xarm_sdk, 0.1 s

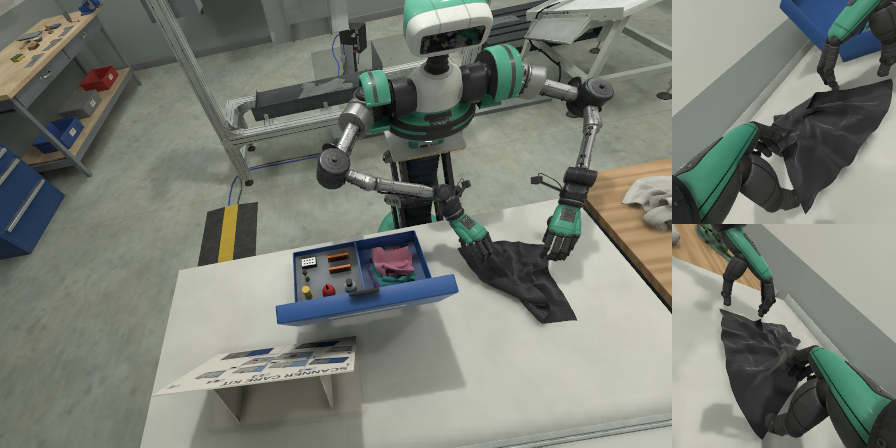R 482 18 905, 21 12 -97, 81 54 24, 65, tips 15 7 124, 21 86 125, 4 86 125, -13 86 122, -28 89 109. L 520 219 907, 20 -14 -97, -80 54 -25, 64, tips 15 -8 124, 21 -87 125, 4 -86 126, -13 -86 121, -27 -89 109. Base. Camera 974 -364 1781, -62 -4 -78, 12 98 -14
right.set_servo_cartesian([481.7, 18.2, 905.1, 165.9, 0.7, 123.5])
right.set_gripper_position(572)
right.move_thumb(14.6, 6.8, 124.0)
right.move_index(21.3, 86.3, 125.1)
right.move_middle(4.0, 86.4, 125.2)
right.move_ring(-12.7, 86.4, 121.7)
right.move_little(-27.9, 88.6, 109.4)
left.set_servo_cartesian([520.1, 219.2, 906.7, -165.6, -0.1, -124.2])
left.set_gripper_position(563)
left.move_thumb(14.7, -7.7, 124.5)
left.move_index(21.4, -86.5, 125.3)
left.move_middle(3.9, -86.1, 125.5)
left.move_ring(-12.8, -86.5, 121.5)
left.move_little(-27.3, -88.9, 109.3)
base.move(0.0, 0.0, 0.0)

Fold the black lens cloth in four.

right.set_servo_cartesian([483.2, 18.2, 898.7, 165.9, 0.7, 123.5])
right.set_gripper_position(573)
right.move_thumb(14.7, 6.4, 124.4)
right.move_index(21.3, 85.5, 125.6)
right.move_middle(4.1, 85.7, 125.4)
right.move_ring(-12.7, 85.8, 121.7)
right.move_little(-27.8, 88.6, 109.4)
left.set_servo_cartesian([522.4, 218.4, 901.3, -165.6, -0.1, -124.2])
left.set_gripper_position(566)
left.move_thumb(14.8, -7.4, 124.5)
left.move_index(21.3, -86.6, 125.6)
left.move_middle(3.9, -86.2, 125.5)
left.move_ring(-12.7, -86.6, 121.5)
base.move(-0.2, 0.1, 0.0)
